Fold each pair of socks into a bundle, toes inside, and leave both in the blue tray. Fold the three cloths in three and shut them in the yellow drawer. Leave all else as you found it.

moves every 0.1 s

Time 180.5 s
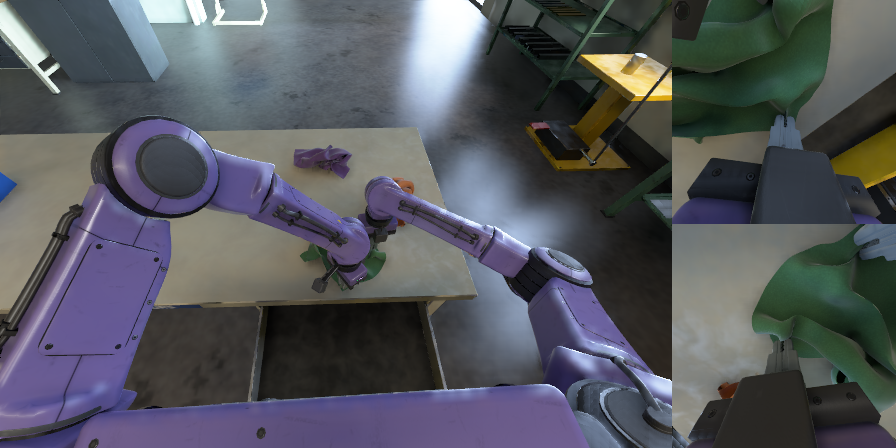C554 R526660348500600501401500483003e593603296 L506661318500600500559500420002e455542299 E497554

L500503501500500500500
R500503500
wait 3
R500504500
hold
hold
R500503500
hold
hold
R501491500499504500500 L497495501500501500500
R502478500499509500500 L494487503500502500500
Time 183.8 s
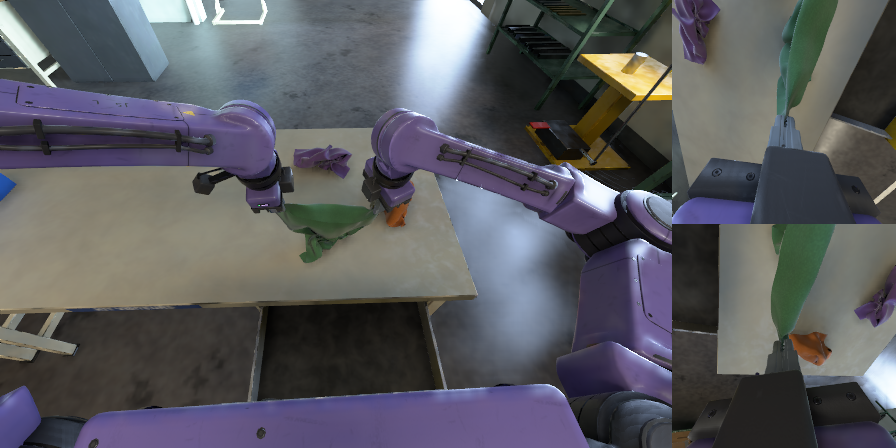C554 R523607340498597524457478587003e601570300 L469599335499596529508528404002e407516271 E497554

R492454497508524506500 L491451510510506503500e488493478
R495450499509523506500 L494450510510504502500
R497443501510520506500e495464498 L497449509510502501500
R498437503512517506500e496464496 L498448508510500501500
R499433505513513505500e495466495 L499450506510500500500e496494484
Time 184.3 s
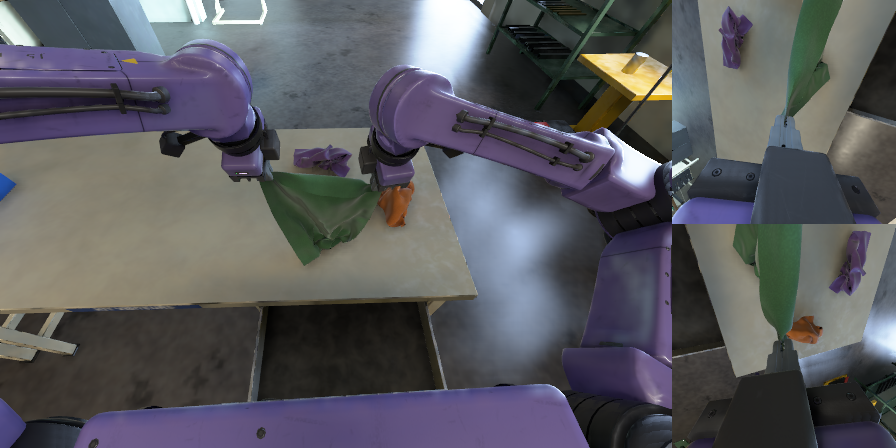C554 R520590340499594535483466592003e600557300 L467582338499592540502540408002e404513263 E497554

R500434506512510505500e495466494 L500454505509500500500e493499491
R500442506510508504500e495471494 L500462504507500500500e493502495
R500452505508506503500e495476495 L500470503505500500500e493504500
R500469503 L500481503e496504501
R500483502503502501500 L501490502502500500500e497503501
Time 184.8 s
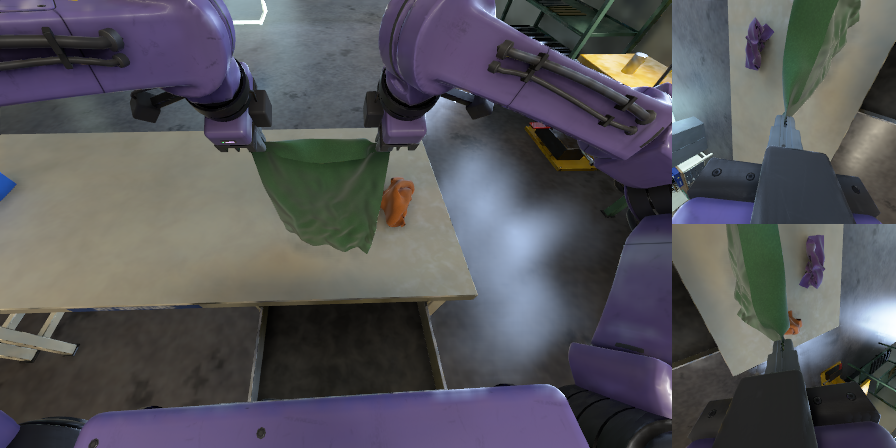C554 R520566342499588548497452588003e598547298 L467565340499587549502549413002e402513261 E497554

hold
hold
hold
hold
hold
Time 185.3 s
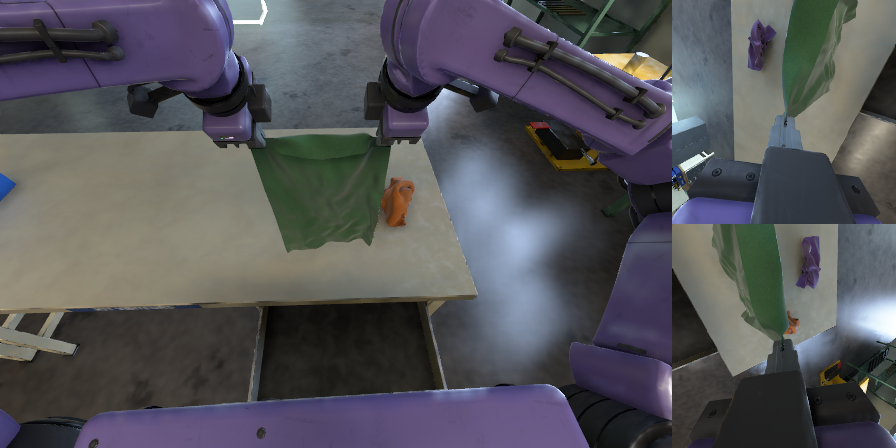C554 R520564342499587549498451587003e597546297 L467564340499587550502550413002e401513261 E497554

hold
hold
hold
hold
hold
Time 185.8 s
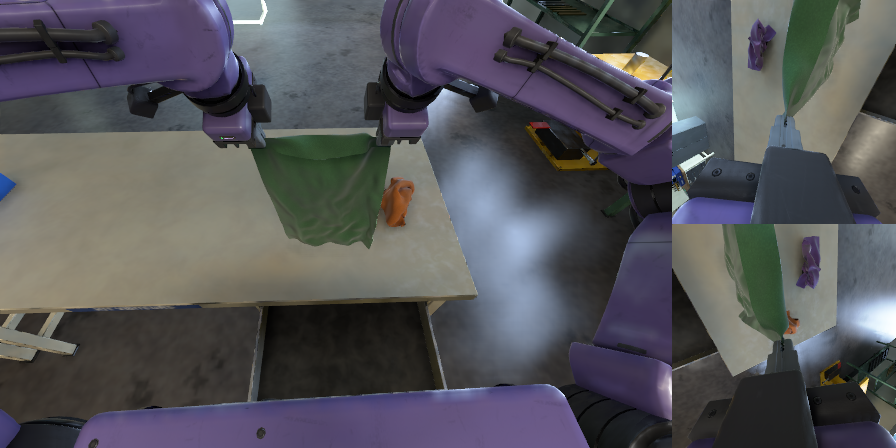C554 R520564342499587549498451587003e597546297 L467564340499587550502550413002e401513261 E497554

hold
hold
hold
hold
hold
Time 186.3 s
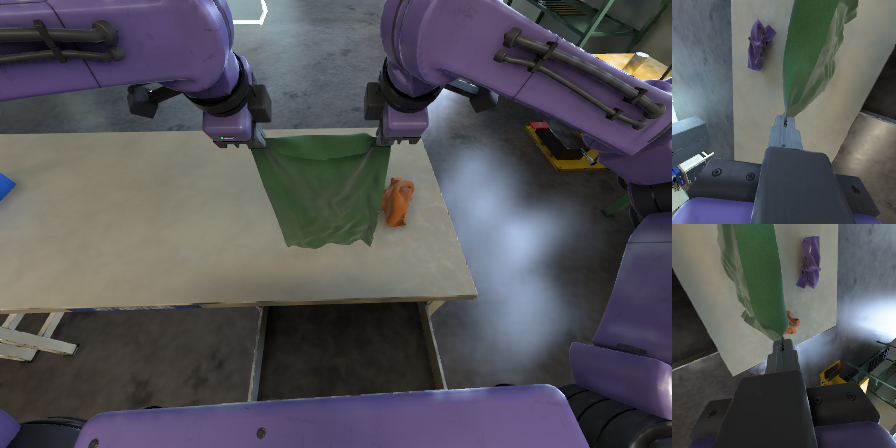C554 R520564342499587549498451587003e597546297 L467564340499587550502550413002e401513261 E497554

hold
hold
hold
hold
hold
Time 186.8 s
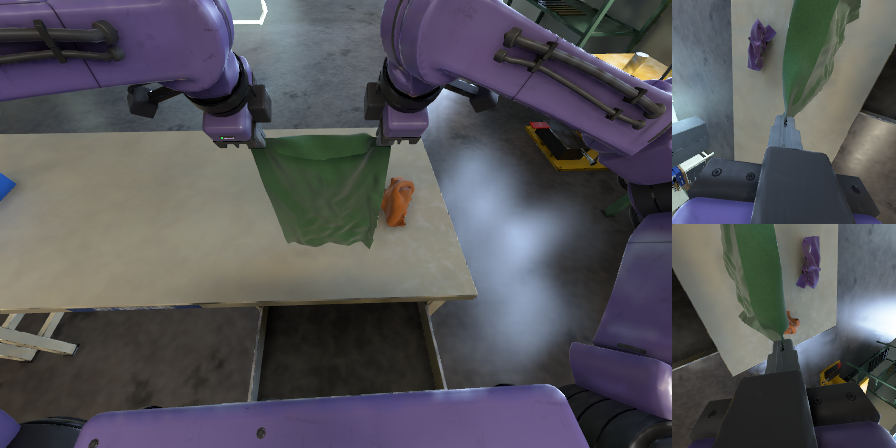C554 R520564342499587549498451587003e597546297 L467564340499587550502550413002e401513261 E497554

hold
hold
hold
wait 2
R500500499 L500500498
R501500493499500500500 L500500493498500500500
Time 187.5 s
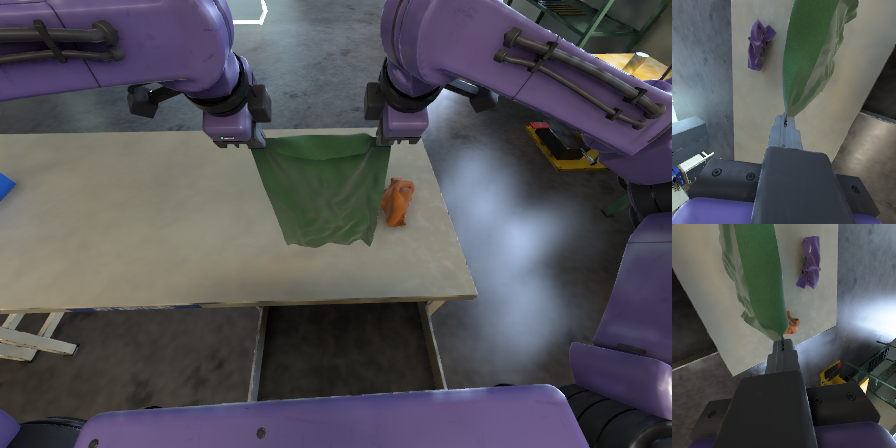C554 R520564342499587549498451587003e597546297 L467564340499587550502550413002e401513261 E497554

R501501485497500500500 L500501485496500500500
R502501474493500500500 L500502474493500500500e492504498
R502503465490500499500 L500503465490500500500e489506498
R502504460488500499500 L499505460488500500500e487509500
R502506458487501499500 L499506458487500500500e488509500
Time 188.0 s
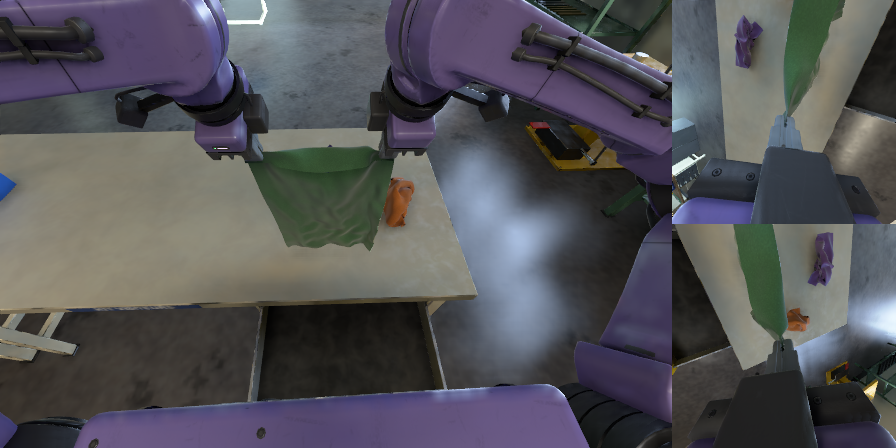C554 R521565333499591542498458591003e599543295 L467565331499591542502542409002e398515260 E497554

R502507458487501499500 L500507458487500500500e490507498
R502507458487501500500 L500508458486500500500e492504496
R502510456486500500500 L501511457486500500500e491507499
R502512457486500500500 L501514458486500500500e491508501
R501517469488500500500 L501518470488500500500e493509506
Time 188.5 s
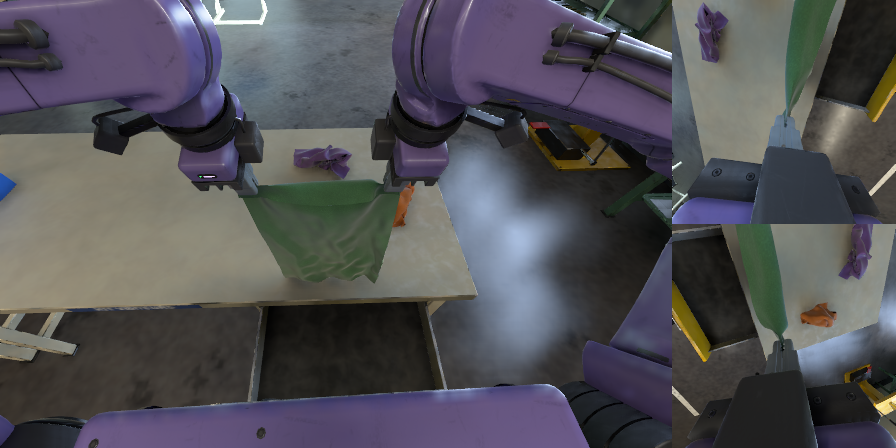C554 R521569317499596526498474596003e601539292 L467569315499596526503526404002e394517259 E497554

R500520484490500499500 L500521486490500500500
R500524504 L499524505
R500526519 L499526520
R500527528 L499527528
R500527531e497524513 L500527530
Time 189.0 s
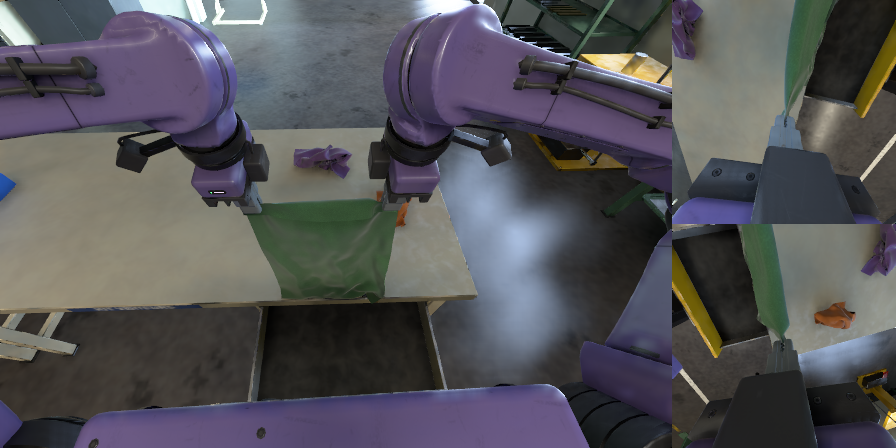C554 R522577317500598517498483598003e602543293 L467577316499598517503517402002e394520264 E497554

R499526531 L499526530
R499526530 L499526530
R499527529 L499526530
R499527529 L499527529
R500528529 L499528529
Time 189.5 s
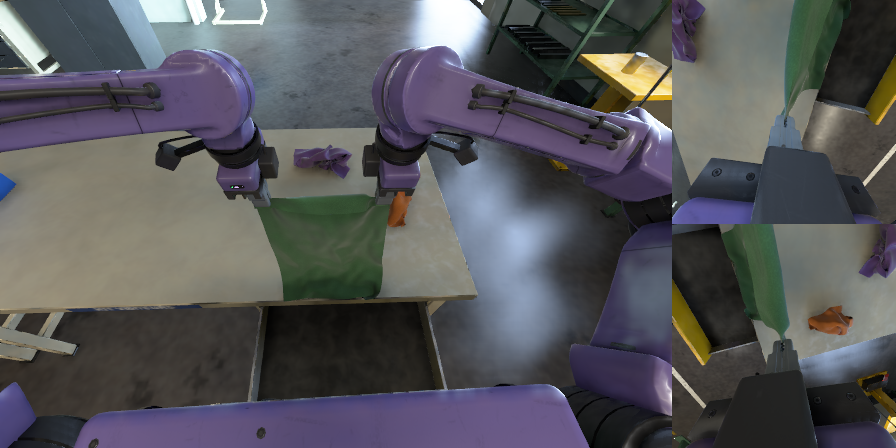C554 R521587329500598517498483598003e600552298 L466587327499598517503517402002e397524272 E497554

R500528528e496525509 L499528529
R500528528 L499528528
R499529528 L499528528
R500528528 L499529528
R499528528 L499528529
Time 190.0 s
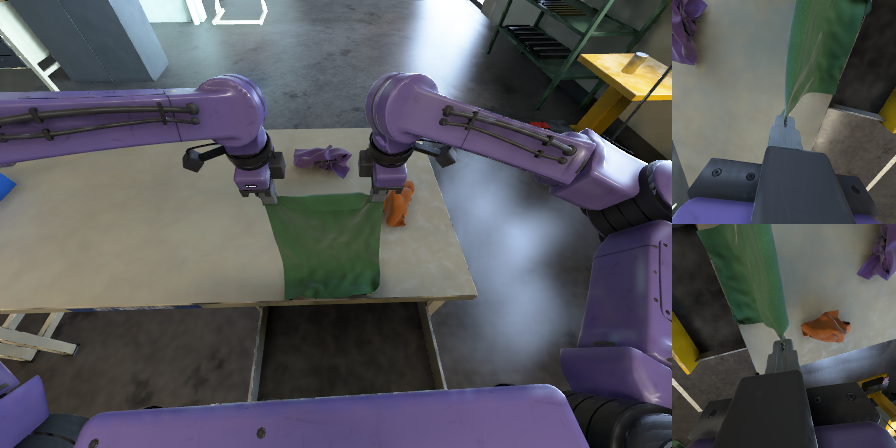C554 R521598340500598517498483598003e598560301 L466598338499598517503517402002e400528280 E497554

R499528528 L499528528
R500528528e493523506 L499528528
R500528528 L499528528
R500528528 L499528528
R499528528 L499528528
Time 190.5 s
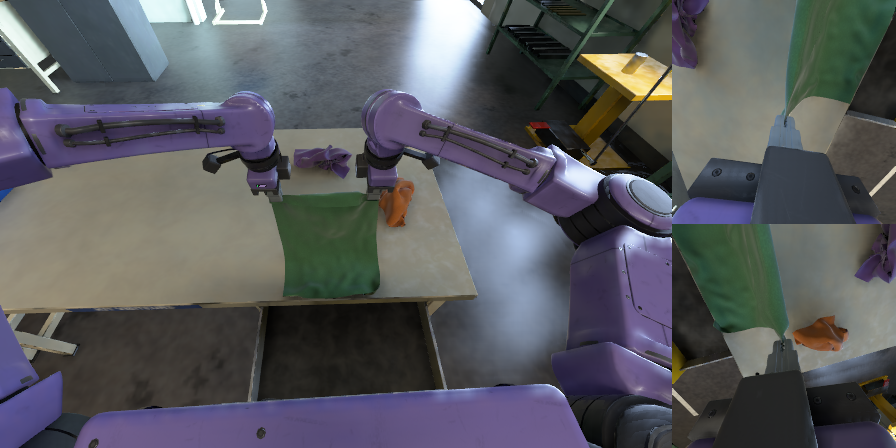C554 R521609350500598517498483598003e595568304 L466609349499598517503517402002e404534287 E497554

R499528528 L499528528e511521518
R499528528500500501500 L499528528500500500500
R499528528499500501500 L499528528499500500500
R500528528 L499527529498500500500
R500528528498500500500 L500527528
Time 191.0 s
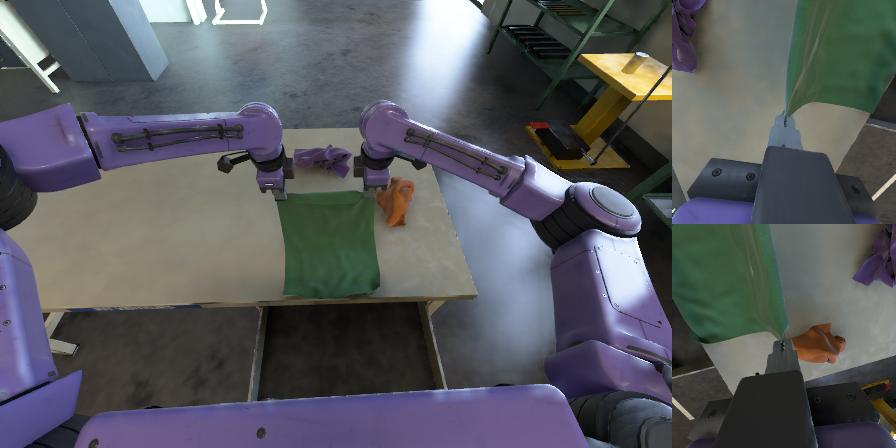C554 R521618360500599517498483599003e590574306 L465619359499599516502517401002e409542294 E497554

R500528528e482515506 L500528528
R499528528498500500500e479517506 L499528528499500500500
R499527528 L499528528
R499528528 L499527528
R500526527 L499526527
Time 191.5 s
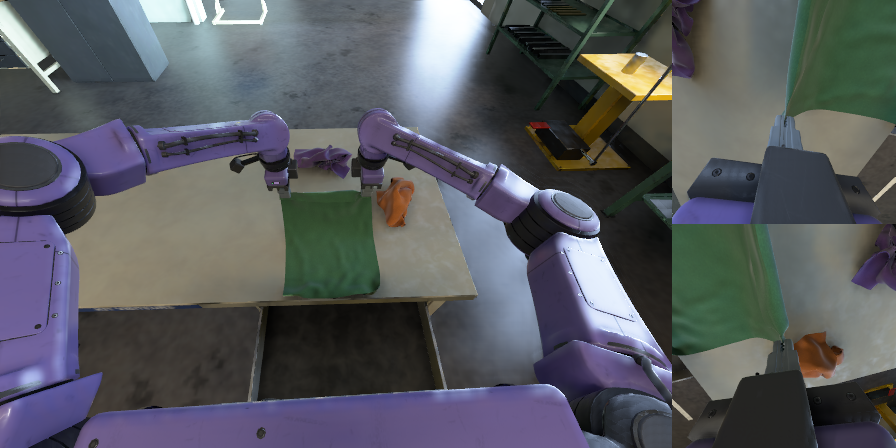C554 R521631372500599514498486599003e583580308 L465631370499599514503514401002e416551300 E497554

R499524525 L500524524
R499519520 L500519520
R499515515 L500515515e510519506
R500509510 L500509510
hold
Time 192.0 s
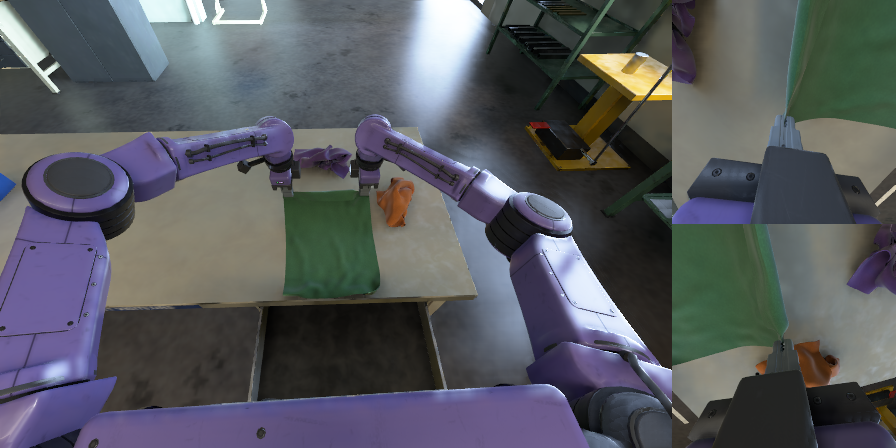C554 R520638379500599514498486599003e576583309 L465638378499599514502514401002e422559303 E497554

hold
hold
hold
R500500494498500500500 L500501494498500500500
R500501488496500500500 L500502488495500499500
R500504480493500500500e505504498 L500505479493500499500
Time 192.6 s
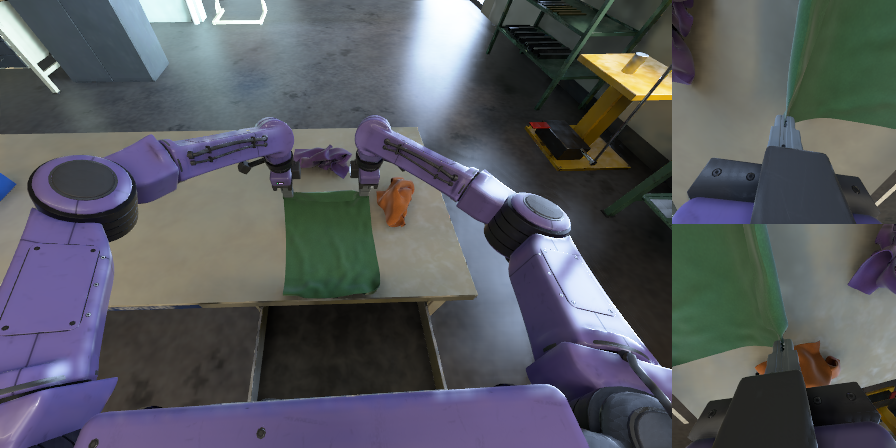C554 R520639379500599513498487599003e576583309 L465639377499599513503513401002e421559303 E497554

R500507473491500500500e506506498 L501508473491500499500
R500512470490500499500e507508496 L501512470490500500500
R501516469491500499500 L501515469491500500500
R501519470493500499500 L501518471493500500500
R501520472495500500500 L501520472
